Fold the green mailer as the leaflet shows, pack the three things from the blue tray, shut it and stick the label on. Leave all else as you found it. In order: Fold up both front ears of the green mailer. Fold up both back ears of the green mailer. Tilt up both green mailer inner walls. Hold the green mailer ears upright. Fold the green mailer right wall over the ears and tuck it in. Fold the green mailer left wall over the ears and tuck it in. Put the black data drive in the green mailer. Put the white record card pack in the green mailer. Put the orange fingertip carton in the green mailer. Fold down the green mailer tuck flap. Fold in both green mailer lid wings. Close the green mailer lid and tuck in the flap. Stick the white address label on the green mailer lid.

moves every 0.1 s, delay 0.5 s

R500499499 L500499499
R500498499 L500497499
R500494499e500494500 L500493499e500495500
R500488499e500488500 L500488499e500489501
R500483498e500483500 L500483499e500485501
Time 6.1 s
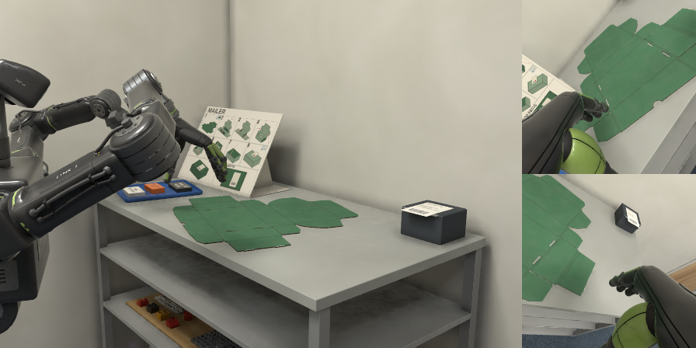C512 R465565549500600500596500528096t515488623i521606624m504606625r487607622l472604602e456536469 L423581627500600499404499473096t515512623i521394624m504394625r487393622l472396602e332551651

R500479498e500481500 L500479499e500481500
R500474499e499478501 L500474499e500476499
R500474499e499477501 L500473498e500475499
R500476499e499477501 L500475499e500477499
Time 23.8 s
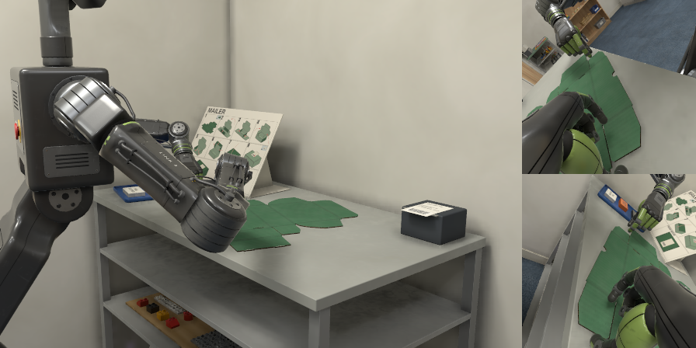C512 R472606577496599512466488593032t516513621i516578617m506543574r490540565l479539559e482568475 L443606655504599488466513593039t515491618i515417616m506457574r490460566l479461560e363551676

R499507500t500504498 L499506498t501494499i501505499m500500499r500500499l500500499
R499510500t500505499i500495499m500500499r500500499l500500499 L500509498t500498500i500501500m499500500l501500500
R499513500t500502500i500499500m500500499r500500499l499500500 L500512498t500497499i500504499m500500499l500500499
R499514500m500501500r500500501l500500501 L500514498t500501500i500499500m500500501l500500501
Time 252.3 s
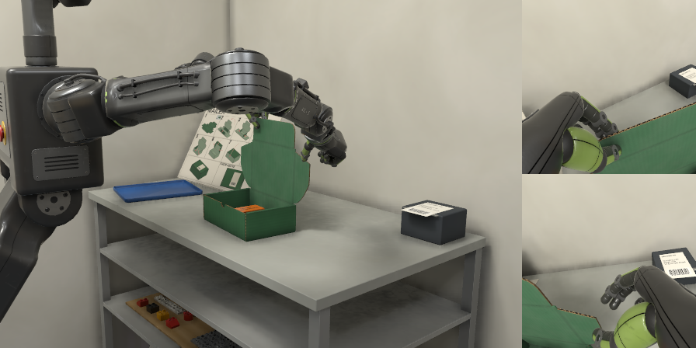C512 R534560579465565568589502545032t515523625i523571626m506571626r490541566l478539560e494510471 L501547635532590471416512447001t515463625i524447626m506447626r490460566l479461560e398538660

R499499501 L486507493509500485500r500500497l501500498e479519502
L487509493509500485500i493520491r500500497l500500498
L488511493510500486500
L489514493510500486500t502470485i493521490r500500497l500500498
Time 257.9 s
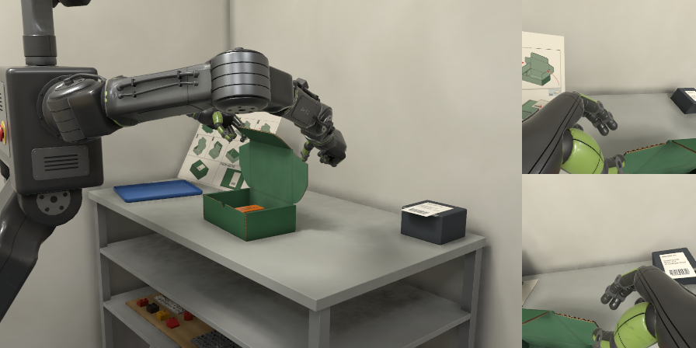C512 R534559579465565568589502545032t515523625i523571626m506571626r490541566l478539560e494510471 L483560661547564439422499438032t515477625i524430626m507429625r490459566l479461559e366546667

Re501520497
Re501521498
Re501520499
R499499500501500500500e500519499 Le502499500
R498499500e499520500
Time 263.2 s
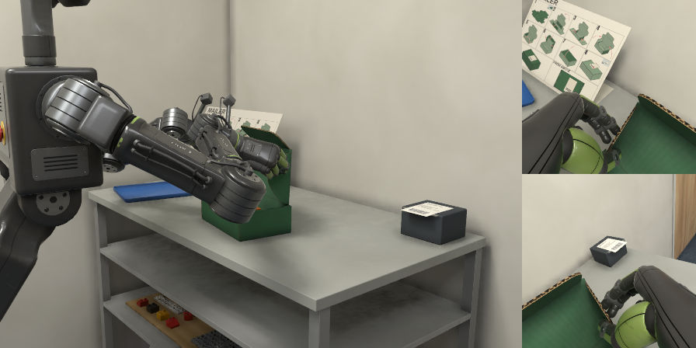C512 R511569592534562571590499457010t514535622i521563626m506558625r490540561l479540555e490563500 L486570634578563501500501400016t514469623i525435627m507441625r491460563l479461557e390570649

R498501501499499500500t500496501i501498498r500500502l500500502 L499500499r500500501
R498501499t501493502i502503500m500506501r500500503l500499504 L497500501t500506501i500495500m500494501
R499500497t502493502i503507501m500504501r499500503l500499503 L496500502t500505500i500495500m500496500
R500500496i503508501m500504500r500500502l500500502 L496499502t500503500m500497500
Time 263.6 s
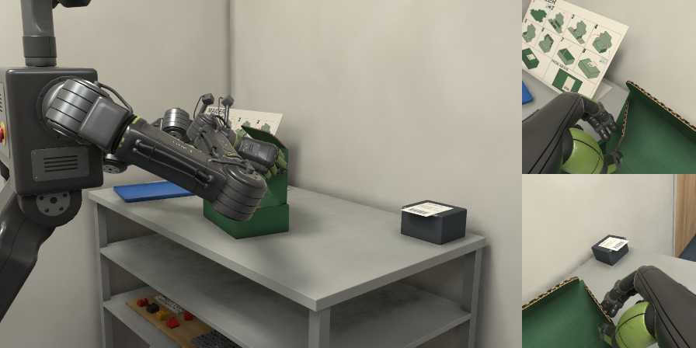C512 R510569594534562571591499458009t513535622i521559625m506558624r490540561l479540555e491562502 L487570632578563501500501400018t515471624i524436625m506440625r490460565l479461559e392570648

R501499495t502496501i503509501m500504500r500500502l500500501 L496499503t500504500i500494500m500496500
R501498494t501498500 L496498504i500495500
R504496489500499500500t501496500i501507500m500504500 L493495508t500505500i500494500m500496500e492494508
R508492484500498500500t500498500i499502500m500502500 L489492514500501500500m500497500
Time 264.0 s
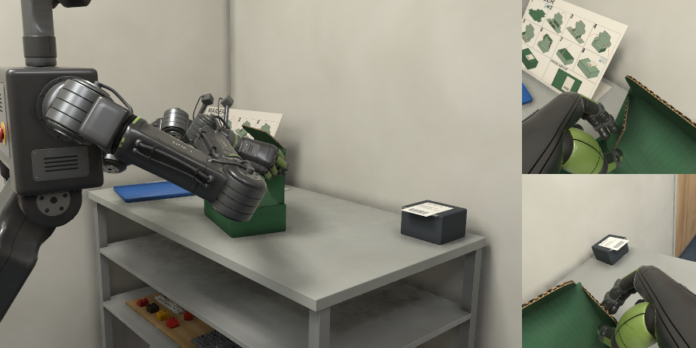C512 R510569594534562571591498458017t513530623i522559624m506564625r491540563l479539558e491562502 L486570632578563500499501400020t515471624i523435625m506435625r490460566l478461560e392570648

R511489479500495500500t500496500i499503500m500504500 L485489518500505500500t500504500i500496500m500496500
R512487476500491500500 L483488520500509500500i500499500
R512487474500487499500e500479451 L482486521501513500500i500502500
R512487475499484499500 L483486521501517500500i500503500
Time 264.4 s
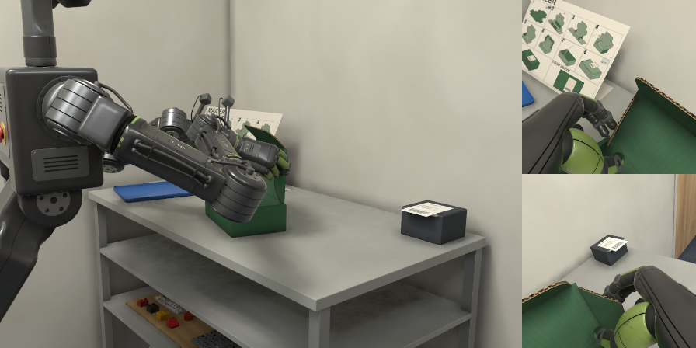C512 R510569591533563571591498459028t515525624i525570625m506568625r490540566l478539559e491562499 L485570634578563500498501400030t515475624i523428625m506431625r490460566l478461560e390570649

R511487480499482498500 L486488518502519500500e456475518
R510490485499481497500t500498500i500501500m500502500 L491490515503518500500t500502500i500499500m500499500
R509494491498482495500 L496493512505517500500i500499500
R507496496497483494500t500497500i500502500m500502500 L500495508506518500500t500503500i500498500m500497500
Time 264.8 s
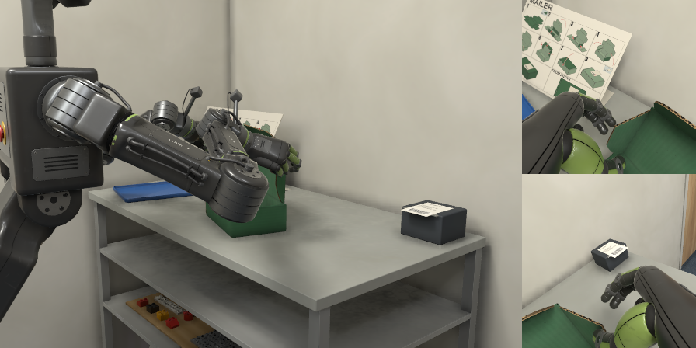C512 R515565582526563573595498468036t515522624i524573625m506573625r490540566l478539559e492558486 L479566642577563492489501401038t515479624i523424625m506427625r490460566l478461560e380566656

R506497500497483493500m500502500 L502497506507518500500i500498500
R506498501497483493500i500502500 L503498505507517500500
R505498501497483493500 L503497505507517500500
R505497500497483493500 L503497505507517500500
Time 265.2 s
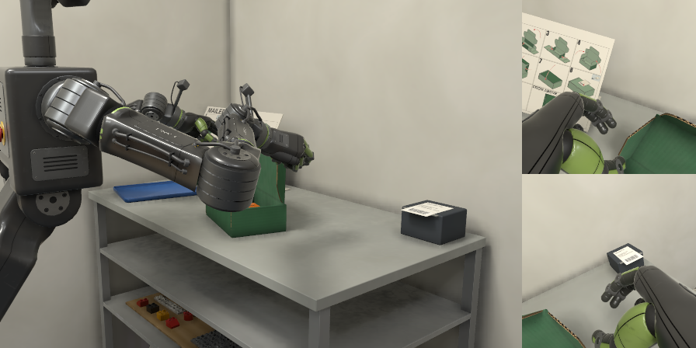C512 R520561575507564577600495495038t515520624i524574625m506574625r490540566l478539559e489548466 L473562649572564474463505407039t515480624i523426625m506426625r490460566l478461560e362557664

R506497500497483493500 L503497505508517500500
R506497501497483493500 L502498504508517500500
R505498501497483493500 L502497504507517500500
R505498501497483493500 L503497504507517500500
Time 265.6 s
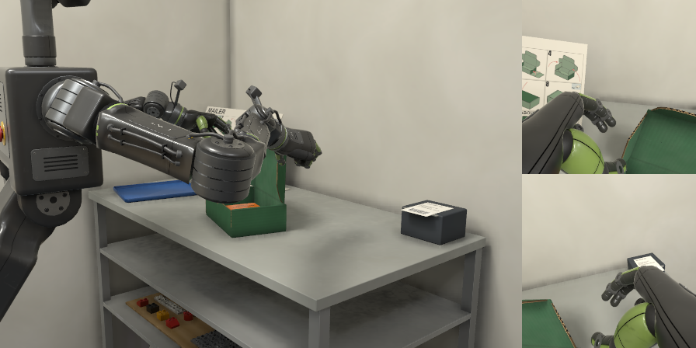C512 R522560575494568573597485521043t515518624i524576625m506576625r490540566l478539559e488543460 L475561651564568463440514421043t515482624i524424625m506424625r490460566l478461560e355551666

R505497501497483493500 L503497504507518500500
R505497501497483493500 L503497504507518499500
R505498501497483493500 L503497503508518499500
R504498502497483493500 L503497502508518500500
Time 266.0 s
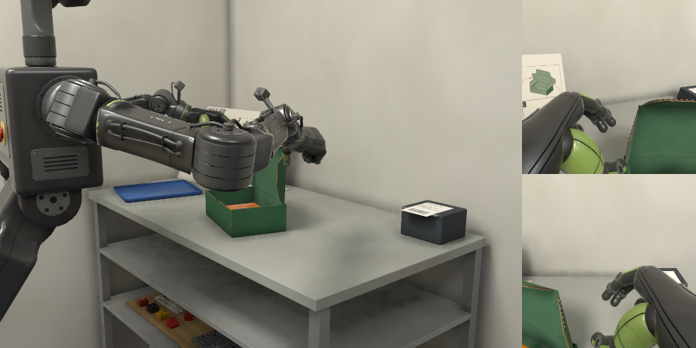C512 R524560575483572567586478546043t515518624i524576625m506576625r490540566l478539559e488539459 L476561653553572456422521442044t515482624i524424625m506424625r490460566l478461560e355546667

R504498502497482493500 L503497502507518500500
R504498501497482493500 L503497503507517499500
R504498501497483493500 L503498503508517499500e523498498
R504497502497483493500 L503497503508517500500
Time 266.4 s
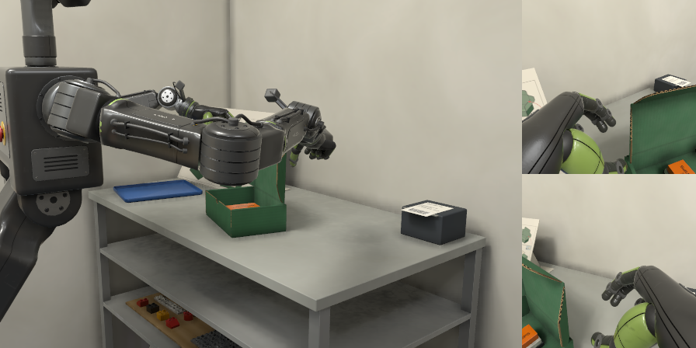C512 R527559575474577558569473567043t515518624i524576625m506576625r490540566l478539559e490537462 L477560655541577451410527466044t515482624i524424625m506424625r490460566l478461560e359544668

R502497501497488495500 L502497502505512500500
L500498500502505500500
R499499499500499499500
hold
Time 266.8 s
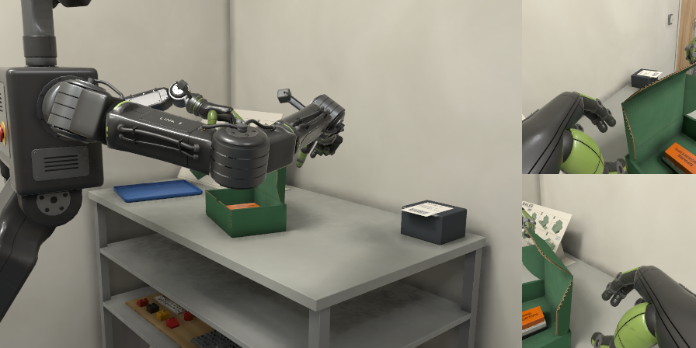C512 R529559576467582547545470584043t515518624i524576625m506576625r490540566l478539559e493540470 L478560657528582451405529494044t515482624i524424625m506424625r490460566l478461560e368546667

L499499500
hold
hold
hold
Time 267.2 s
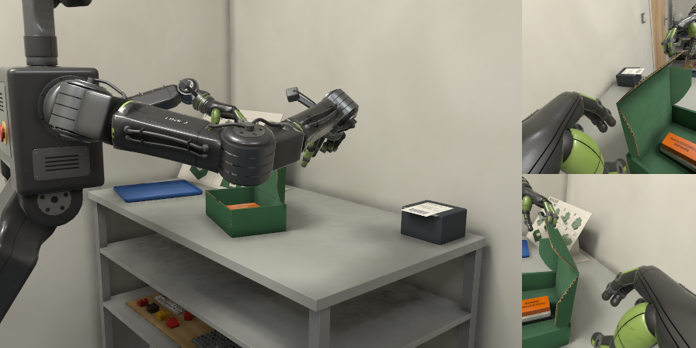C512 R530559576466585539531471590043t515518624i524576625m506576625r490540566l478539559e496540477 L479559658521585452405529510044t515482624i524424625m506424625r490460566l478461560e376544666

R500499499 L500499499
hold
hold
R489505515499507501500 L518506499500506501500
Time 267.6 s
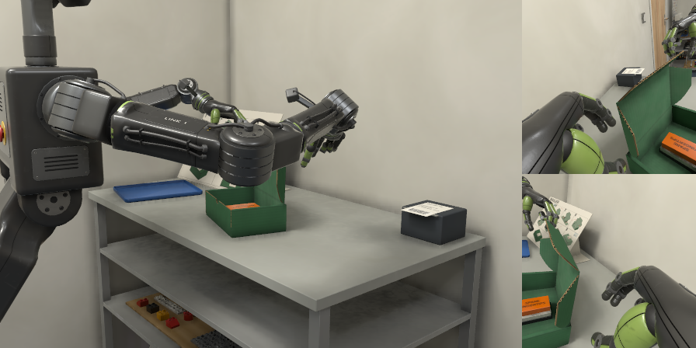C512 R530559576466585540531470590043t515518624i524576625m506576625r490540566l478539559e496540477 L479559658521585452405529510044t515482624i524424625m506424625r490460566l478461560e376544666

R479510531498513501500 L536513498500511502500
R477511535499512501500e503496507 L540514493500512502500
R479508532500509501500 L533511489501509501500
R481504528500506500500 L521506482501505501500
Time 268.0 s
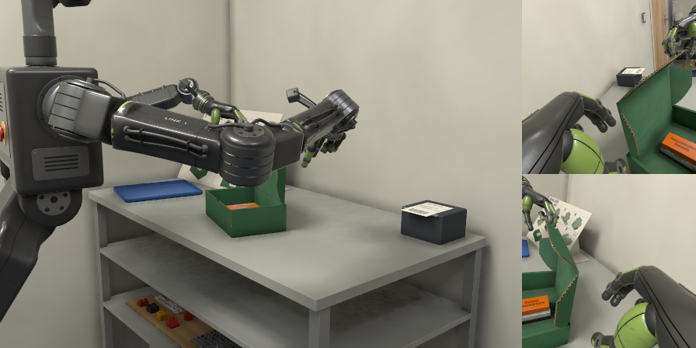C512 R530559576466585540531470590043t515518624i524576625m506576625r490540566l478539559e496540477 L479559658521585452405529510044t515482624i524424625m506424625r490460566l478461560e376544666

R484501525 L511501477
R486499523500501500500 L507499476
R487500522500500500500 L505501477500501499500
R485502511503499497500t501500500 L496503482500502495500e491509503
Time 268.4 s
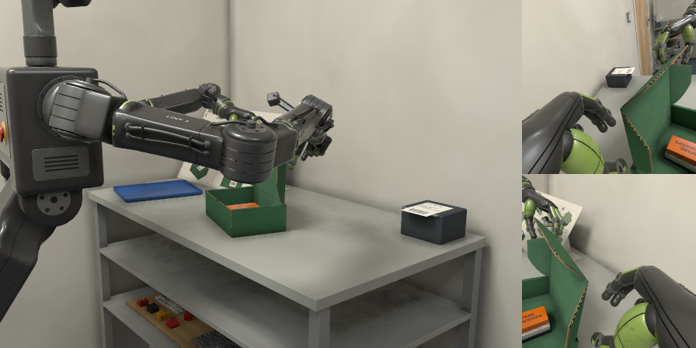C512 R523563588471586542545473585043t515518624i524576625m506576625r490540566l478539559e496539478 L493565656512585449406527523044t515482624i524424625m506424625r490460566l478461560e395543661

R481505499507498494500t503502500 L486505487499502491500
R478508492510497491500 L479508490498503487500t502498501
R477509491512495490500t504503500 L478509491498505484500t503497501
R478511491512494490500 L479510492499506484500
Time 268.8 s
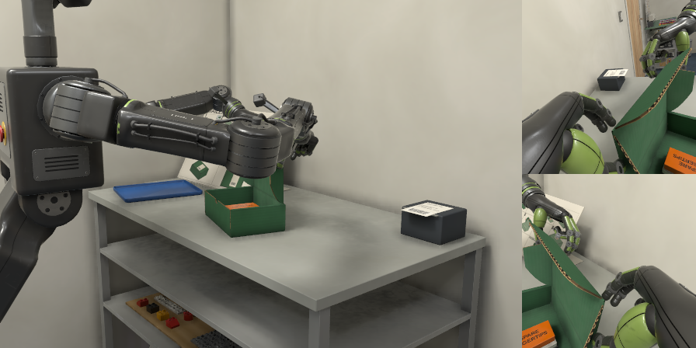C512 R517564599473586543548473583044t513517624i524576625m506576625r490540566l478539559e498539485 L499566647510586450407526526045t514483624i524424625m506424625r490460566l478461560e402543657

R480513492512493489500t505503501 L481512493499506484500t503496500
R482513492512493489500 L482513494499507484500t503497500
R483515492511492490500 L482514494499508485500i500501500
R485516494510492490500 L483515494499509485500i500502500
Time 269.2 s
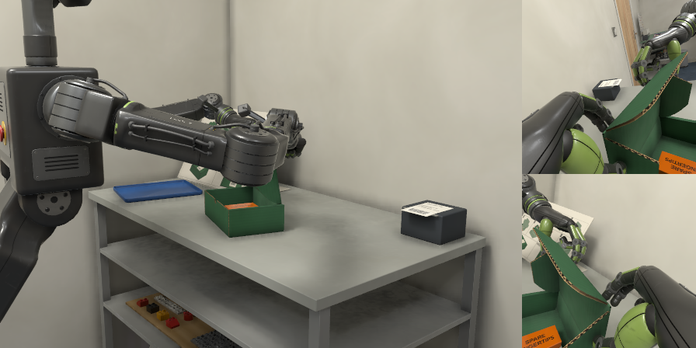C512 R510566599480583552542460581045t513516624i524576625m506576625r490540566l478539559e497542482 L493568642520583448413540530046t513485624i524424625m506424625r490460566l478461560e393550659

R486517494510492489500 L485517494500510486500i500503500
R487518494509491489500t501500500 L486518494501511486500
R489518494508491489500 L487517494501510487500
R493511496506494493500t499500500 L492512496501507492500t500499499i500503500
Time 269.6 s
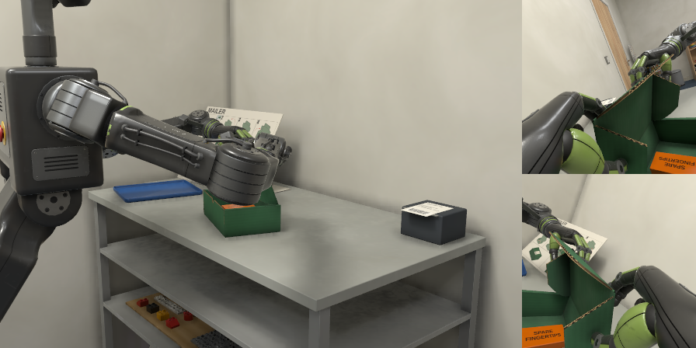C512 R502571596486576564525441576043t516518625i524576625m506576625r490540566l478539559e493548474 L486573639534576445429559537044t516482625i523422625m506424625r490460566l478461560e383561658

R497504498 L497504498500503497500t499499499i500503500
Li500504500
Rt499500499
Rt499500499
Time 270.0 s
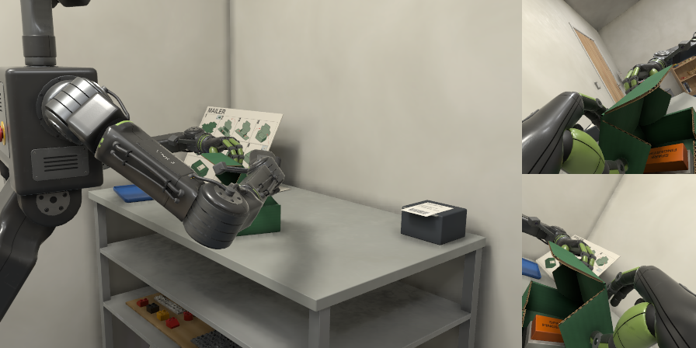C512 R496578594488569572504428569043t517518625i524576625m506576625r490540566l478539559e483565472 L480579637541568439449572546044t516482625i523422625m506424625r490460566l478461560e381569654

Rt498500499
R496499499 L495497505501501500500t499498500i501504500
R489498496500502500500t499499500 L488490517502503500500e499487510
R487498495500504500500 L484484521504501502500e492484514
R491498497 L488483510507494506500t500500501
Ri499499501 L493485498509489510500t500504500i499495499m500497500
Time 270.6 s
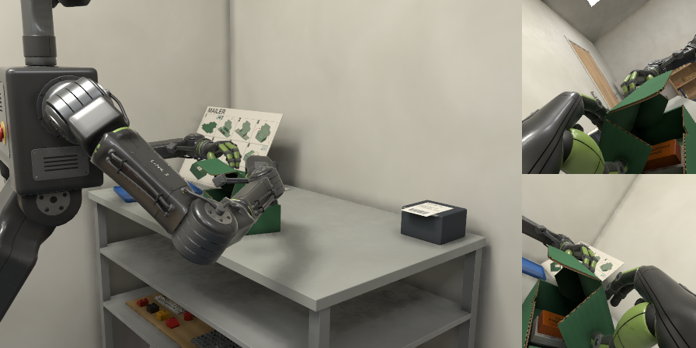C512 R495580594488566574499426567043t516518624i524576625m506576625r490540566l478539559e479572472 L479581636542566438455575548044t516483624i523423626m506424625r490460566l478461560e381571652

L495486494509488511500t500504500i499494500
Ri500498500 L496487495509488510500m500498500
Ri500498500 L497487495509487511500
L496487494509487511500t500503500i500497500m500498500
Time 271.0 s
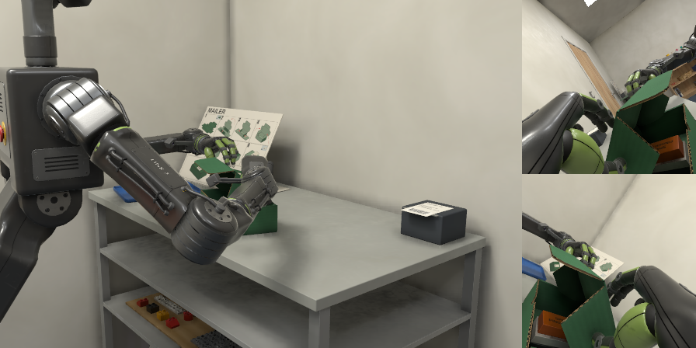C512 R492580593490566574501426567044t515518624i524577625m506576625r490540566l478539559e478571469 L475578642540568439454573551041t515481624i524427626m506424625r490460566l478461560e379567656

L496487494509487510500
L496487494509487510500
L496487494508487511500
L497489493507488511500t500503500i500497500m500497500
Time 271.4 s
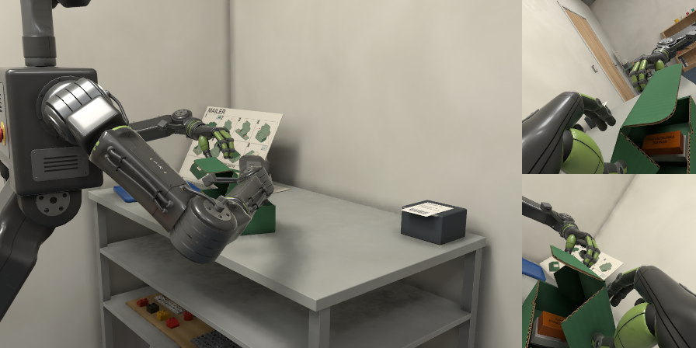C512 R491580592491566574502425567044t515517624i523577626m506576625r490540566l478539559e479570469 L473573642537582456435557551048t515485624i524422626m506421625r490460566l478461560e369561661

L498492491506488511500
Ri501498499 L500494488503488511500t500504500i500496500m500496500
L502497485499489510500m500497500
L503501482496490510500t500504500i500496500m500496500
